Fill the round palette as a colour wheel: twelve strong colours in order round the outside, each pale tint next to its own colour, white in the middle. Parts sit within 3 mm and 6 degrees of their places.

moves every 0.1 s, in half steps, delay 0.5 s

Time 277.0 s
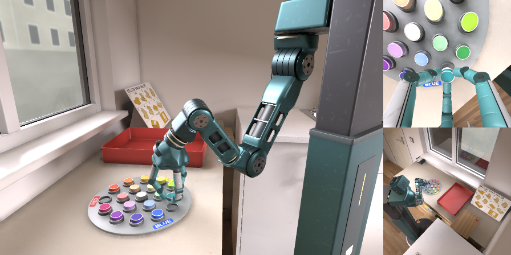C516 R482595398500600500600500492025t500479652i519511652m483510652e541580425

Ri488496495m509496496
Ri488496495m509496497
Ri488496495m509496497
Rt500506498i491497497m507497498
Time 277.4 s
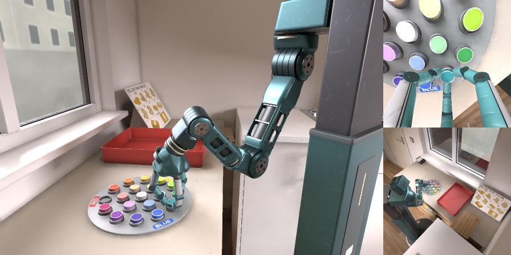C516 R482599398500600500600500492025t500479652i519511652m483510652e543581426

Rt500502499i497499499m502499499
R500500500t500499500i501500500m499500500
Rt500499500i501501500
Rt500498500i501501500m499501500
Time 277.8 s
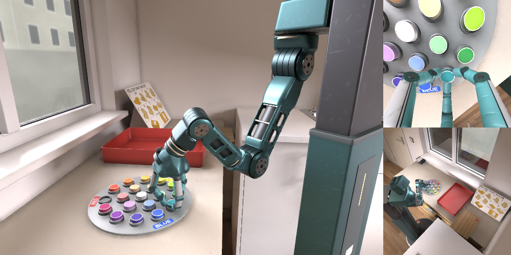C516 R482599398500600500600500492025t500479652i519511652m483510652e543581426

Rt500498500i502501500m498501500
Rt500497499i502501499m497502499
Rt500498500
Rt500498500i502501500m497502500
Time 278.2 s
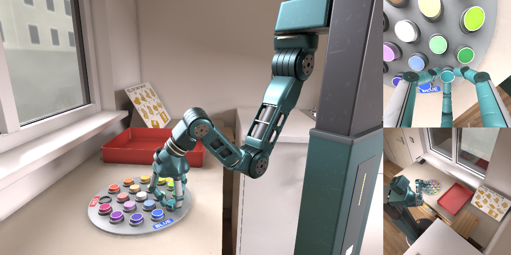C516 R482599398500600500600500492028t500477652i520512653m482510652e543581426

hold
R500498500m498501501
R500490500
R500482503
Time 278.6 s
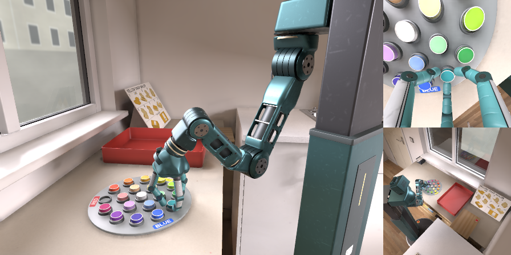C516 R482599398500600500600500492033t500475652i522513652m480512652e543581426

R495470511500502500500
R489460520500506500500
R481450535500508500500
R473446553500512500500
R462448575502518499500
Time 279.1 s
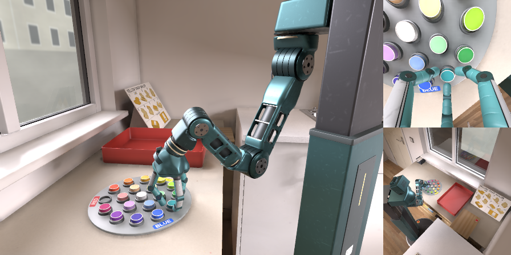C516 R482598398500600500600500492036t500474652i523513652m477513652e542581426

R454452591502522499500
R449460601500522500500
R448468604500522500500
R449478606500522500500
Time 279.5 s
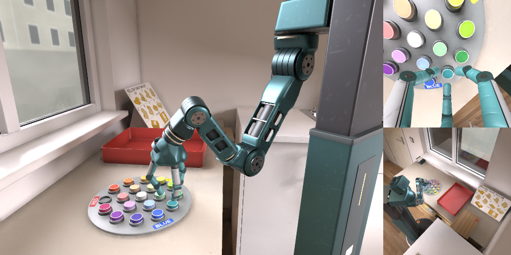C516 R479589403500600500599500488036t500474652i523513652m477513652e536577426

R451484608501522502500
R453490611501522502500
R456494611503522500500
R457498613500522500500
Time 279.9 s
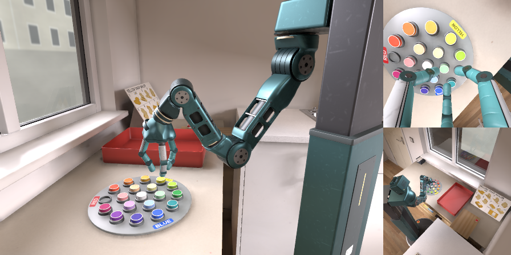C516 R470580421500600499596500474036t500474652i523513652m477513652e526572433

R461500612500520500500
R466500616501520502500
R469498617501518502500
R475500618501518502500
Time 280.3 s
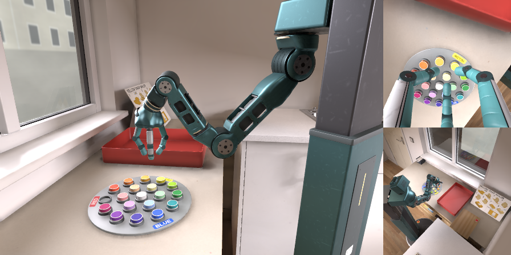C516 R460577444500600500591500459036t500474652i523513652m477513652e519568444

R480498619501518502500
R487500618501518502500
R493498619501518502500
R500500619501516502500
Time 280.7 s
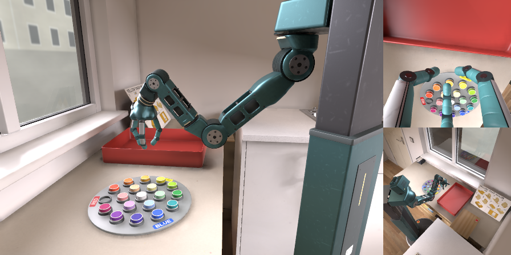C516 R452577467500600500584500446036t500474652i523513652m477513652e514564456

R506500620500516500500
R510500620502516499500
R516498618503516500500
R525500617501516502500
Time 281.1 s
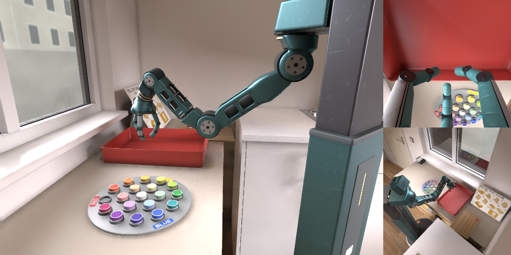C516 R448577491500600499577500436036t500474652i523513652m477513652e512558469

R532500616501516502500
R537500616501516502500
R540498613501516502500
R545498610500516500500
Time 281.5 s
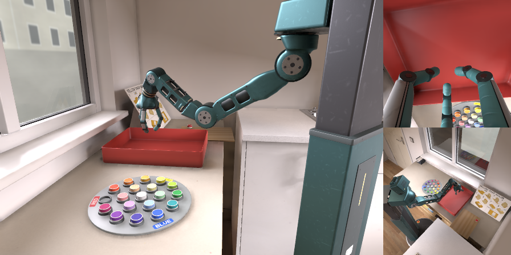C516 R449577516501600500569499428036t500474652i523513652m477513652e513553482

R551500608502516499500
R554500609502516499500
R556500605501514502500
R559498605505514504500
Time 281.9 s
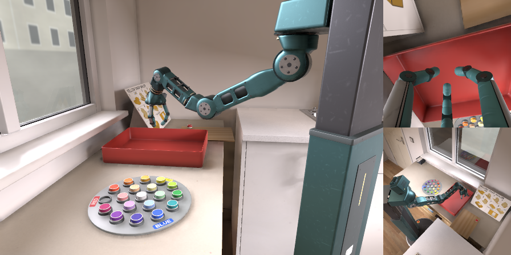C516 R456577540500600500560500420036t500474652i523513652m477513652e516547494

R562500603509514506500
R565500601515514507500
R566500598517512507500
R562500593519512506500
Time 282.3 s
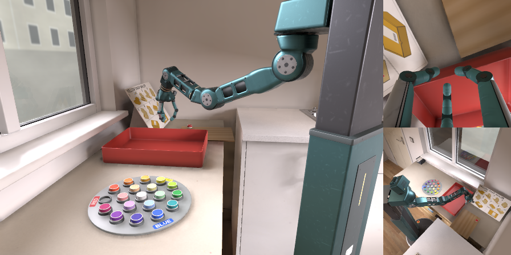C516 R466577562501600500551499414036t500474652i523513652m477513652e521539506

R558500586519512506500
R551502574516510506500
R542502561513506505500
R531502544509504503500
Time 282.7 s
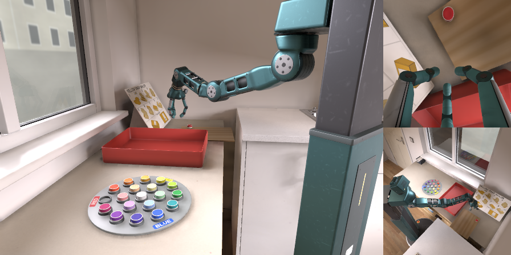C516 R478577583497600506542507410036t500474652i523513652m477513652e529536514

R519500528507504503500
R509500513
hold
hold
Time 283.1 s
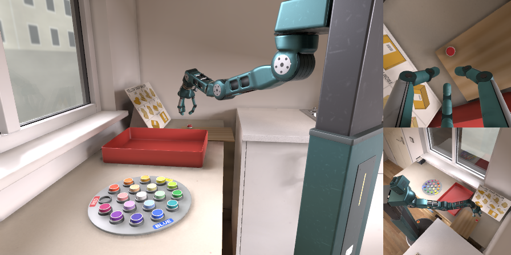C516 R490577601493598518535519408036t500474652i523513652m477513652e535534519

R500500500
R500502500
R500510500e500510500
R500526500e500526500
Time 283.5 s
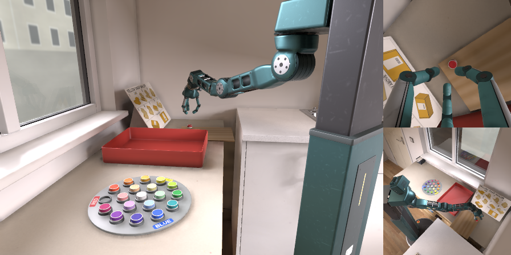C516 R493578606492597522532523408036t500474652i523513652m477513652e537534521

R500542500e500540500
R500554500e500546500
R500554500e500546500
R500546500e500544500
R500536500e500542500
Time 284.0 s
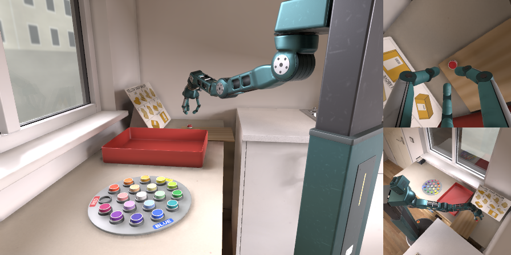C516 R493579606492597522532523408036t500474652i523513652m477513652e537536521

R500524500e498538501
hold
hold
R500498500
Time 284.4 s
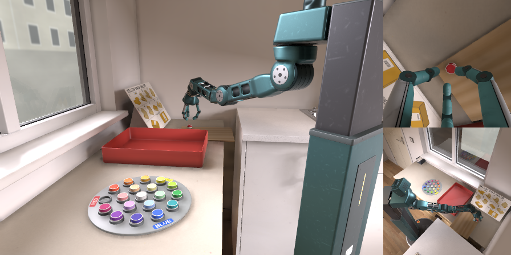C516 R493590606492597522533523408036t500474652i523513652m477513652e537545520

hold
hold
R500514500
R500524500
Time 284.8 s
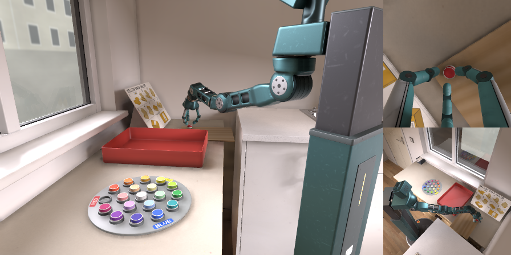C516 R493594606492597522532523408036t500474652i523513652m477513652e537550521

R500528500
R500520500
R500516500
R502510499
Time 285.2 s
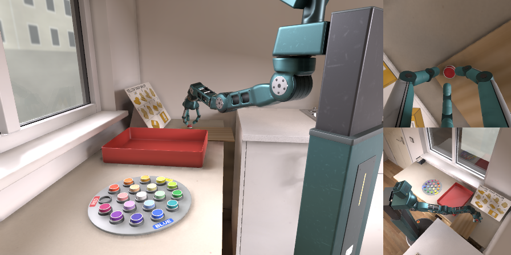C516 R493594606492597522532523408036t500474652i523513652m477513652e537550521

R501504492496500498500
R506504481491500497500
R508502473485500496500
R512502468481500494500
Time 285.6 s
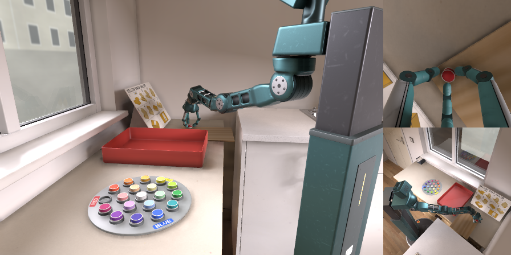C516 R493599606492597522532523408036t500474652i523513652m477513652e537551520

R514500464480500492500
R515498463480500492500
R512498468484500494500
R507498478488500496500
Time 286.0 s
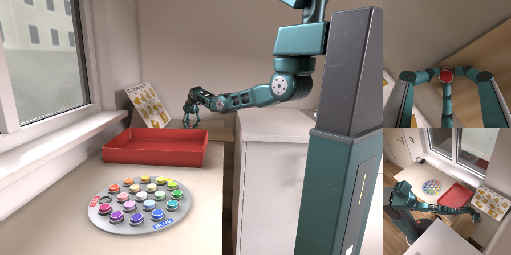C516 R494600603494598518533519408036t500473652i523513652m477513652e537552520

R501498492493500497500
R500498503
hold
R500500503
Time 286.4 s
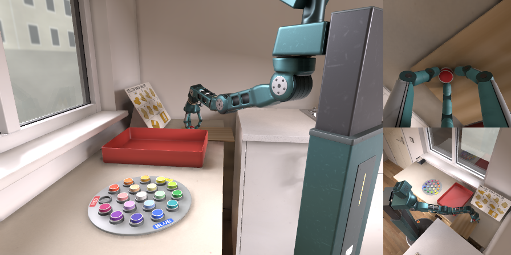C516 R497600596499600505533505406037t500473652i523513652m477513652e537551520

hold
hold
Rt500502500i498499500m502499500
Rt500504500i496498500m504498500
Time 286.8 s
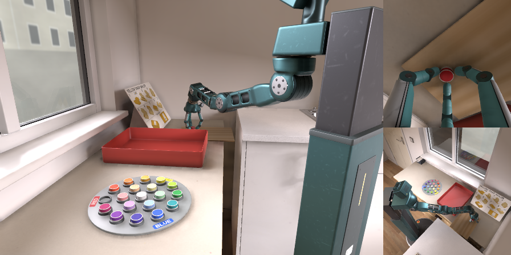C516 R497600594500600501533501406037t500473652i523513652m477513652e537549521

Rm504497500
R500498500t500504500i496498500m504497500
R500490500t500504500i496497500m504497500
R499480498t500499500i500500499m504497500
R496468491498498501500t500501500i498499499m502499499
R492458481t500505498i493496497m506496497
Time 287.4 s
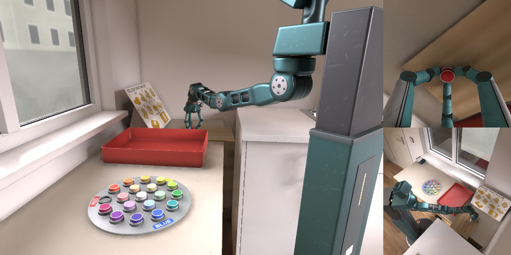C516 R497600595500600501533501406032t500476652i521512652m479512653e537549521

R486448466500498500500t500510497i487493495m511494494
R477444450499496498500t500508497i489494495m510494495
R467444428499494498500i489494495m510494495
R459448414499492498500t500508496i488493494m511494494
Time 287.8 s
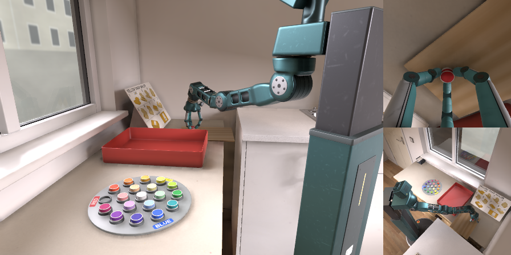C516 R497597594500600501533500406028t500477653i520512653m482510653e536548521

R457460403500490500500t500510496i486492494m513493494
R456468399500490500500i486492493m513493493
R454478396497490500500t500510496
R454486396497488500500
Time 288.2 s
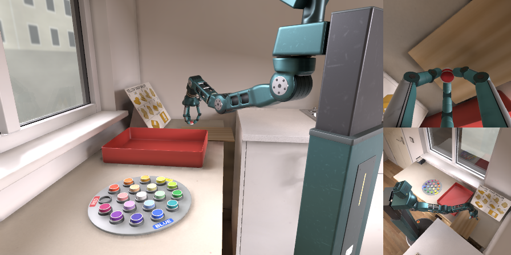C516 R494586586500600500536500407025t500479652i519511652m483510652e533553517

R453494394499488498500
R453498394499488498500
R454498396499486498500
R456500394497486500500t500506497i490495495m508495496
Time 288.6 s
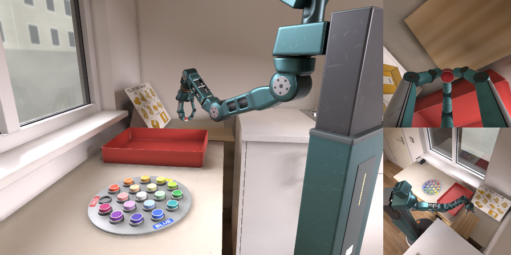C516 R485578567499600501542501409024t500479652i519511652m484509652e527560508

R457500393498486501500i489495495
R457500393500484500500i489495495
R457500393500484500500i489495495
R460500394499484498500
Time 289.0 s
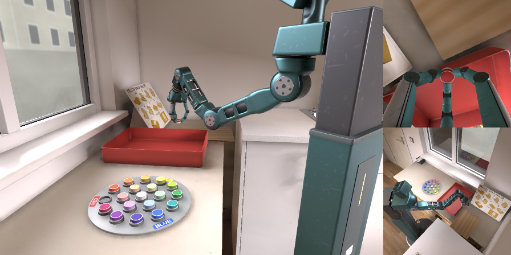C516 R476577545500600501549501413024t500479652i519511652m484509652e520566497

R460500394497484500500
R460500394498484501500
R462500393500482500500
R463500391500482500500
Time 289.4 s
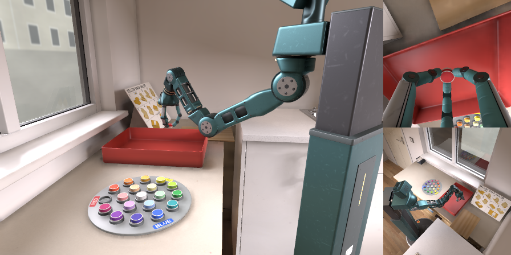C516 R467577523500600501558501419025t500478652i519511652m483510652e515569485

R463500391499484498500
R463500391497484500500
R463498391498482501500
R463498391500482500500
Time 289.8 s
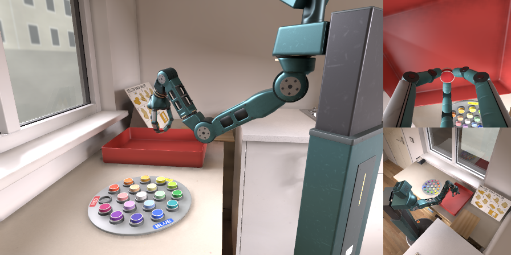C516 R459577501500600500567500426025t500478652i519511652m483510652e510570472

R465500390500484500500
R467500389500484500500
R468502391498486501500i489495495
R468502391498486501500i489495495
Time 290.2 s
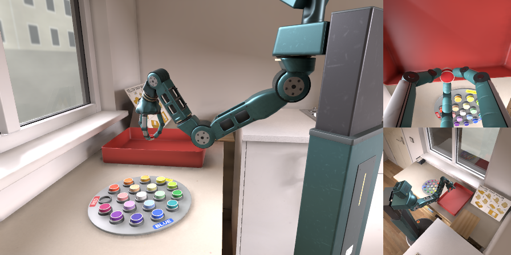C516 R452577479500600500576500435025t500478652i519511652m483510652e507570460

R468508391498486501500i489495495
R469512390500486500500i489495495
R471518391500486500500t500508497i488495494
R470522394498486501500i487494494m509495496
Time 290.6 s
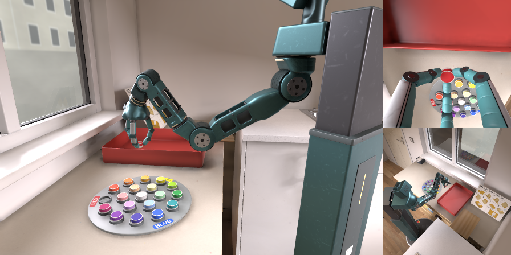C516 R445577456501600500583500444025t500478652i519511652m483510652e504567446

R472530400500488503500t500509497i487494494m510495496
R474536406500490503500t500510496i485493493m511494495
R480542422i485493493m512493494
R484542443498496501500i485493493
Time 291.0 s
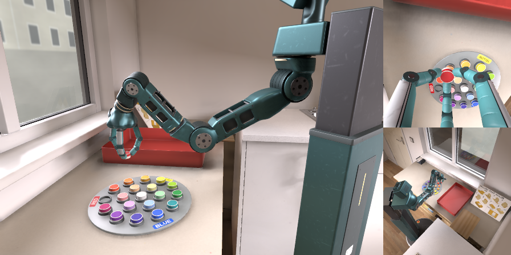C516 R438579434501600500588499453025t500478652i519511652m483510652e504562434

R492538467i485493493
R495528486498498501500i484493493
R498516497i484493493
R500506500i484493493
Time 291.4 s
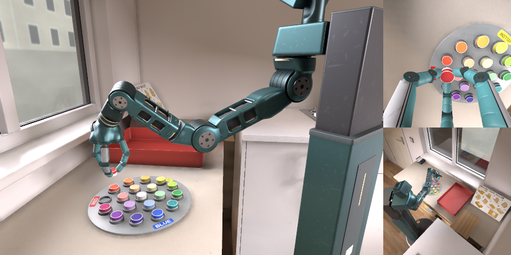C516 R433586414500600500592500460025t500479652i519511652m483510652e504558424

Ri484493492
Ri484493492
R500502500i484493492
R500512500i484494493
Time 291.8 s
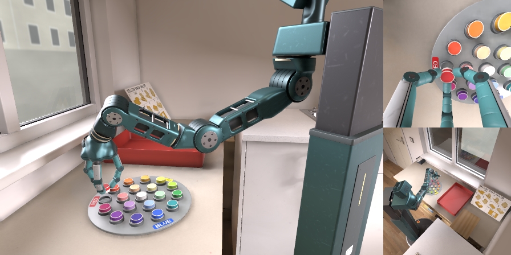C516 R431593407500600500592500461024t500479652i519511652m483510652e505558423

R498522501i484494493
R500526503i484494493
R501524502i484494493
R500516500i484494492
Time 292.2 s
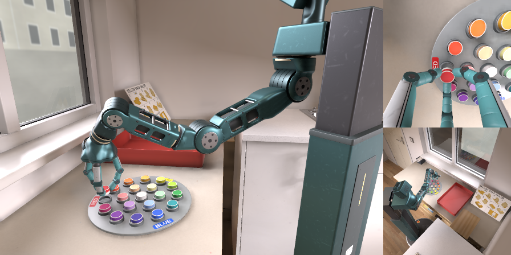C516 R431593407500600499592500461024t500479652i519511652m483510652e505559423

R500510500i484494492
Ri484494493
Ri484494493
R500502500502500499500i484494493
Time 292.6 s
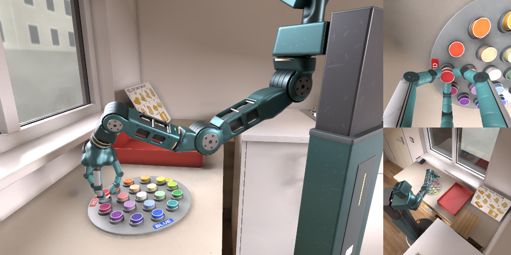C516 R431597407500600500592500461024t500479652i519511652m483510652e506561423

Ri484494493
Ri484494493
Rt500508497i488496495m508495497
Rt500503499i496498498m503498499
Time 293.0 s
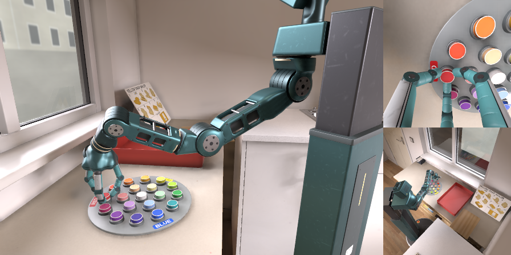C516 R431599407500600499592500461024t500479652i518511652m483510652e506561423

R500500500t500499500i501500500m499500500
Rt500499500m499501500
Rt500498500i501501500m498501500
Rt500498500i502501500m498501500
Rt500496500i503502500m497502500
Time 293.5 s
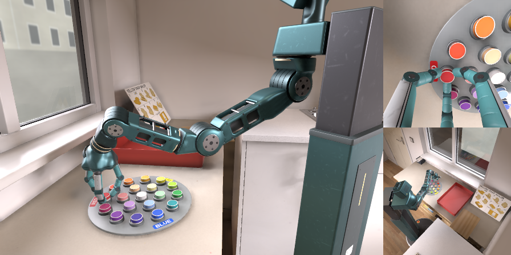C516 R431599407500600500592500461025t500479652i519511652m483510652e506561423

Rt500498500i502501500m497502500
Rt500498500m497502500
hold
R500498500i501500500m498501500
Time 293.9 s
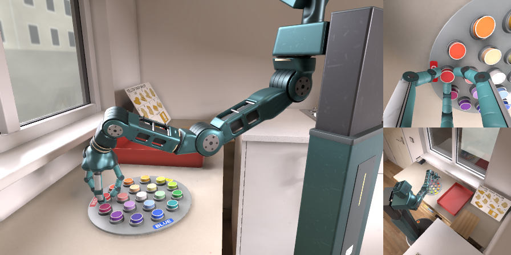C516 R431599407500600500592500461029t500476652i521512652m481511652e506561423

R500490500
R500482500
R500474500
R501474502
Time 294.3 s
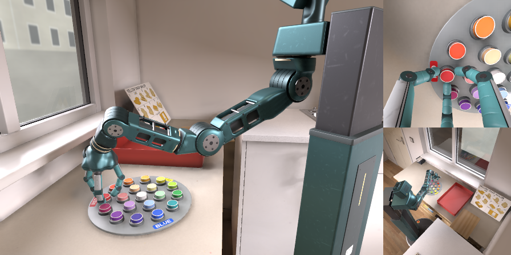C516 R431599407500600500592500461035t500474652i523513652m478513652e506561423

R501482502
hold
hold
hold
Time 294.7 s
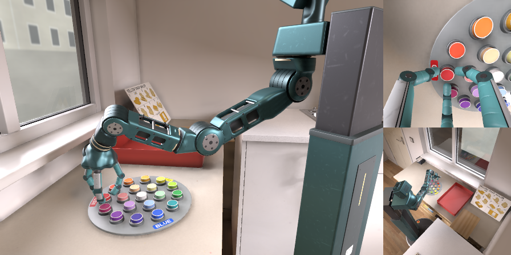C516 R431597407500600500592500461037t500473652i523513652m477513652e506559423

R500496500
R500486500e500486500
R500470500e500470500
R500454500e500458500
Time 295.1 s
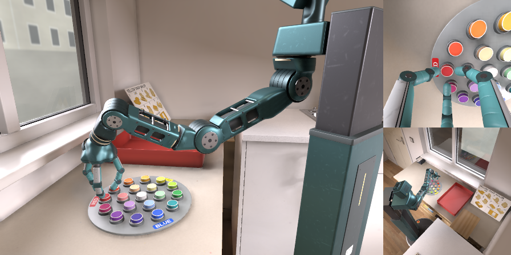C516 R431594408500600500592500461037t500473652i523513652m477513652e505558423

R502450499e500456500
R502452499e500456500
R500456500e500456500
R500458500e500458500
R500460500e500460500
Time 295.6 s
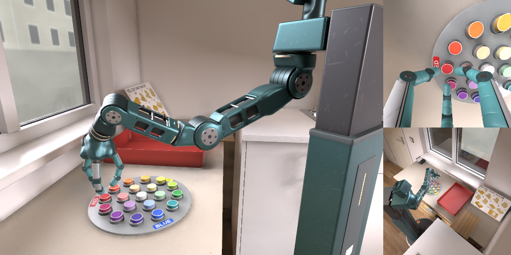C516 R431588407500600500592500461037t500473652i523513652m477513652e505553423

R500462500e500462500
R500464500e501464502
R501462502e501464502
R501462502e501462502
